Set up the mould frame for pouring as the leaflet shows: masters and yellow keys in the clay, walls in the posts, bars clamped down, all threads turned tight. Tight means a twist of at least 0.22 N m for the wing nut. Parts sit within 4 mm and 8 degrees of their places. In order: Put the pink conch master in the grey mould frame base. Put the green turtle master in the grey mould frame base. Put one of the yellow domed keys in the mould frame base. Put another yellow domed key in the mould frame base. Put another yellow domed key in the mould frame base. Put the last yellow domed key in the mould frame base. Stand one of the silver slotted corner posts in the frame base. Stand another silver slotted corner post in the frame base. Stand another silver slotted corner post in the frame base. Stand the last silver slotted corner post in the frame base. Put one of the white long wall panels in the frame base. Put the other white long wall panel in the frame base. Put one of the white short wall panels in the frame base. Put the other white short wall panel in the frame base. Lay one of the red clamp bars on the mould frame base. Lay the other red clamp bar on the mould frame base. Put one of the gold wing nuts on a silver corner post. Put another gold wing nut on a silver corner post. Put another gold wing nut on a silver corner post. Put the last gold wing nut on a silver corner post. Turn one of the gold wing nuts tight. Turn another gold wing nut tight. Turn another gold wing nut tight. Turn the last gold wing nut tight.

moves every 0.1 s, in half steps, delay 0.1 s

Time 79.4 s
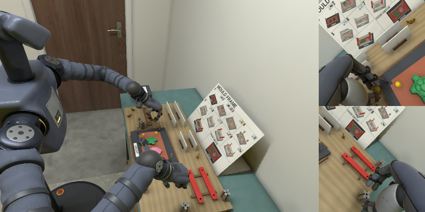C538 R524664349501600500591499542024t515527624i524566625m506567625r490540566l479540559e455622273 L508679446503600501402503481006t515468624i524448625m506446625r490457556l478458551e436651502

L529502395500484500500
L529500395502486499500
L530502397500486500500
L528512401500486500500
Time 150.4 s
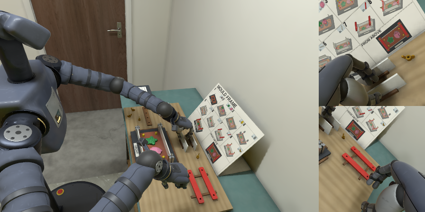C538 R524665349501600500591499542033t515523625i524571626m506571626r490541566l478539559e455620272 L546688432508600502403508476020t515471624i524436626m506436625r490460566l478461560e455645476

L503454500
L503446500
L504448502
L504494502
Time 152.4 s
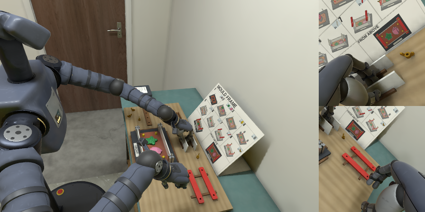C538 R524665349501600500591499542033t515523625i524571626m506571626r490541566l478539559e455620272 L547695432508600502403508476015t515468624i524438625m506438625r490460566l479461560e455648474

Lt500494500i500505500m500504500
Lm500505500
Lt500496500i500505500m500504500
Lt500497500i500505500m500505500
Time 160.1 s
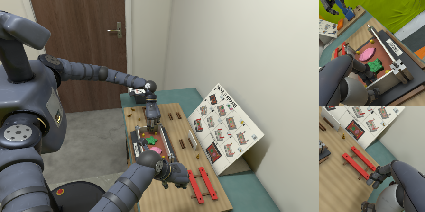C538 R524665349501600500591499542033t515523625i524571626m506571626r490541566l478539559e455620272 L500692449501599486480513597011t515466624i523439626m507440625r490457557l479463558e426650511

Li500498500r500503504l500499501
Lr500502504l500499501
L500494500r500501505
L500478500i501500500
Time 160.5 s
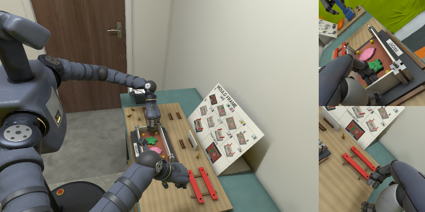C538 R524665349501600500591499542033t515523625i524571626m506571626r490541566l478539559e455620272 L500692449501599486480514597020t515470624i523436625m507436625r490460563l479462559e426650511

L500466500
L500464500
L502462499
L504456499500496500500
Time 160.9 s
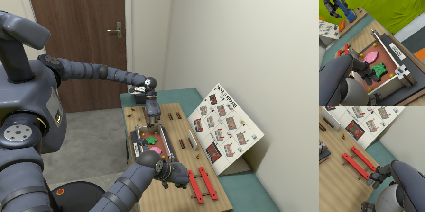C538 R524664349501600500591499542033t515523625i524571626m506571626r490541566l478539559e455620272 L500685449501599486480514597020t515470624i524436625m507436625r490460566l479461559e427647512

L515452496500488500500
L528448494501480502500
L543456490501468502500
L559472485503452500500e522476493
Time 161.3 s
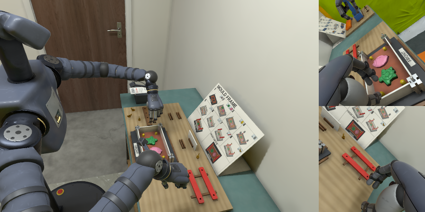C538 R524664349501600500591499542033t515523625i524571626m506571626r490541566l478539559e455620272 L505673448502599487469513594020t515470624i524436625m507436625r490460566l479461559e430642512

L570488482503444500500e526480488
L577496482502440499500e533484480
L580502482502438499500
L581504481503436500500
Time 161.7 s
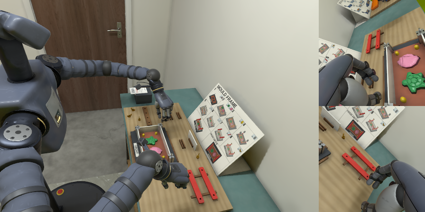C538 R524665349501600500591499542033t515523625i524571626m506571626r490541566l478539559e455620272 L520671444506599490433511573020t515470624i524436625m507436625r490460566l479461559e437639508

L580504480503436500500
L580504480504436499500
L581504481504436499500
L581502481503436500500
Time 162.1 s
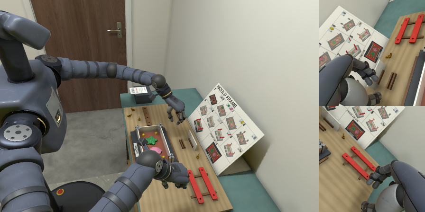C538 R524664349501600500591499542033t515523625i524571626m506571626r490541566l478539559e455620272 L537671440508600496407509535020t515470624i524436625m507436625r490460566l479461559e448637496

L578510481503438500500
L578520481503438500500
L568538484503446500500
L547560489503462500500
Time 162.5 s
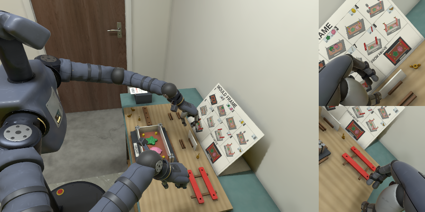C538 R524664349501600500591499542033t515523625i524571626m506571626r490541566l478539559e455620272 L554673436508600500401508490020t515470624i524436625m507436625r490460566l479461559e459635475

L526568495502478499500
L510558500502490499500
L501538502
hold
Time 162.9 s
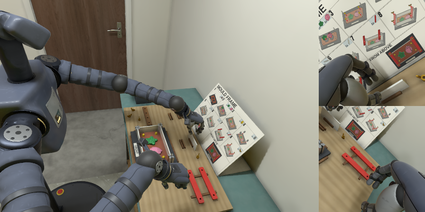C538 R524665349501600500591499542033t515523625i524571626m506571626r490541566l478539559e455620272 L560685435507600502403507476020t515470624i524436625m507436625r490460566l479461559e460639467

hold
hold
L501522502t500498500i499501500e500498500
L502540503t501489498i499505499m499504499r500500499l500499499
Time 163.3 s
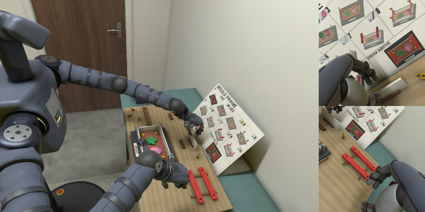C538 R524665349501600500591499542033t515523625i524571626m506571626r490541566l478539559e455620272 L560686435508600502403508476020t515470624i524436625m507436625r490460566l479461559e461639466

L501544502t500497500i500502500m500501500r500500501l500499500
L500538500t501489496i499506498m500506498r500500498l500500499
L499524498t499505501i500499500m500500501r500500501l500500501
hold
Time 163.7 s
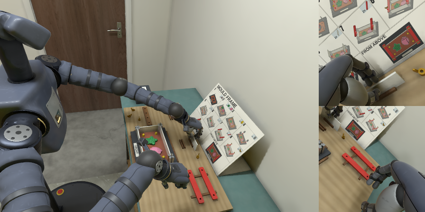C538 R524665349501600500591499542033t515523625i524571626m506571626r490541566l478539559e455620272 L560695435507600502403508476006t516462622i523441624m506440624r490460565l478461559e460642464

Li501497501
hold
Lt500497500i500502500m500504500
Lt500495500i500503500
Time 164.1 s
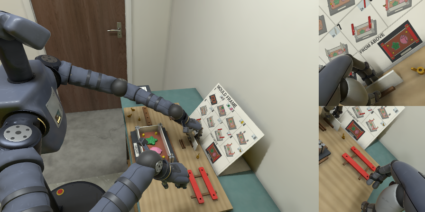C538 R524665349501600500591499542033t515523625i524571626m506571626r490541566l478539559e455620272 L560695435508600502403508476015t515469624i524438625m506438625r490460566l478461560e460642464

Li500504500m500505500
Lt500496500i500503500m500505500
Lt500497500i500504500m500505500
Lt500497500i500504500m500505500
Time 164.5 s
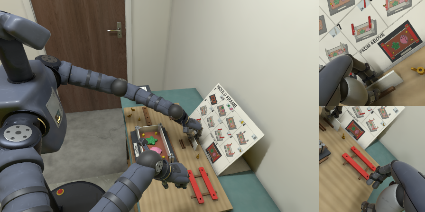C538 R524665349501600500591499542033t515523625i524571626m506571626r490541566l478539559e455620272 L560695435508600502403508476005t515463624i524442625m506444625r490460566l478461560e460642464

Lt500500501i500504500m500501500
Lt500501500i500504500
Li500504500m500499499
Lt501490497i499502499m500505498r500500499
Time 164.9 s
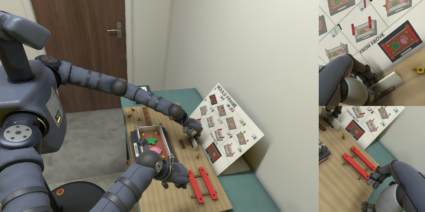C538 R524665349501600500591499542033t515523625i524571626m506571626r490541566l478539559e455620272 L560695435508600502403508476003t515464625i524447625m506446626r490460566l478461560e460642464

Lt503474489i497509495m499512494r500500497l501500498
Lt505462480i496515492m498518490
L500500500t505461477i496518490m498519488r500500497l501500497
L500488500t505462479i496518491r500500497
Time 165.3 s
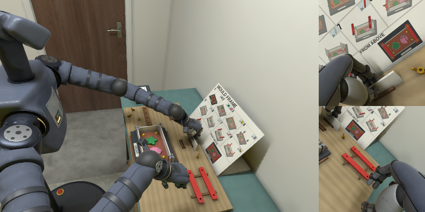C538 R524665349501600500591499542033t515523625i524571626m506571626r490541566l478539559e455620272 L560695435507600502403508476000t515460624i524447625m507447625r490460564l479461558e460642464

L500472500t505463479r500500497l501500498
L500464500r500500497l501500498
L500462500r500500497l500500498
L500460500
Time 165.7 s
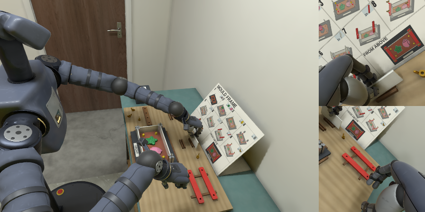C538 R524665349501600500591499542033t515523625i524571626m506571626r490541566l478539559e455620272 L560689435508600502403508476000t515460624i523447625m507447625r490460560l479460555e461639466

L497458500500502500500m498520488r500499497l500500498
L495454496500506500500
L488450491500512500500
L474450479498524501500r499499499l500499499
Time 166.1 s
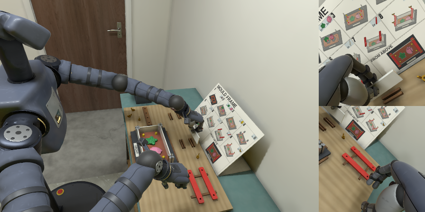C538 R524665349501600500591499542033t515523625i524571626m506571626r490541566l478539559e455620272 L559679434508600502402508480000t515460624i523447625m506448625r490459557l479460553e461636470

L461456469498536501500e491486544
L449472459500550500500e486492551
L439486453500558500500r500498499l500499499
L434496449498562501500
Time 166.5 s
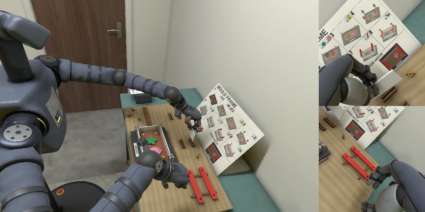C538 R524665349501600500591499542033t515523625i524571626m506571626r490541566l478539559e455620272 L550670427508600500401508510000t515460624i523447625m506448625r490459557l478459552e458635480

L435498447498564501500
L435500447498564501500
L433500445498564501500
L435500447498564501500
